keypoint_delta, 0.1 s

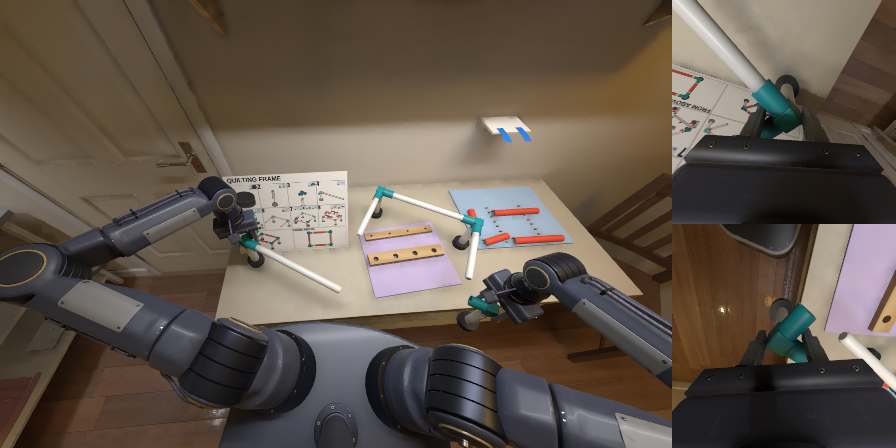R 414 623 173, 0 100 -1, -32 1 95, 50. L -290 623 382, 0 100 0, -95 0 -32, 50. Base. Camera 779, 0 81 59, 100 0 0

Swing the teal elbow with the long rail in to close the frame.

R500499500497500509503500491 L526490497510499503491499497 B500500500
